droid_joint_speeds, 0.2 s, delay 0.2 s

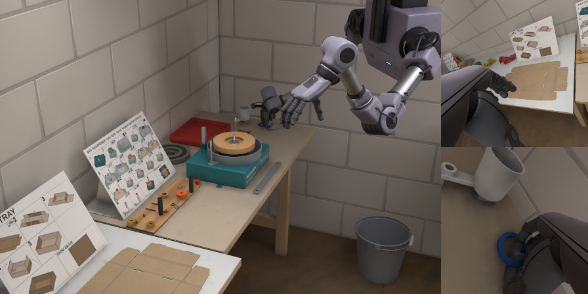R joints -1 36 54 5 -64 96, 267 -686 3, -7 9 -99, -22 -97 -7, 9, tips 16 29 109, 22 63 109, 5 44 75, -11 40 66, -27 38 59. L joints 54 27 96 28 -112 3, 593 424 527, 0 0 -100, -100 0 0, 96, tips 15 12 123, 26 -105 124, 5 -106 125, -16 -106 122, -40 -102 103. Torso joints 663. Base. Camera 1286 1890 1202, -26 -86 -43, -96 29 -1

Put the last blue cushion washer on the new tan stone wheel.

[0.00, 0.00, 0.00, 0.00, 0.00, 0.00, 0.99, 0.000, 0.006, 0.000, -0.002, -0.019, 0.002, 0.000, 0.000, 0.000, 0.000, 0.000, 0.000, 0.000, 0.000, 0.000, 0.00, 0.00, 0.00, 0.00, 0.00, 0.00, 0.00, 0.000, 0.000, 0.000, 0.000, 0.000, 0.000, 0.000, 0.000, 0.000, 0.000, 0.000, 0.000, 0.000, 0.000, 0.000, 0.000, 0.000, 0.000, 0.00]
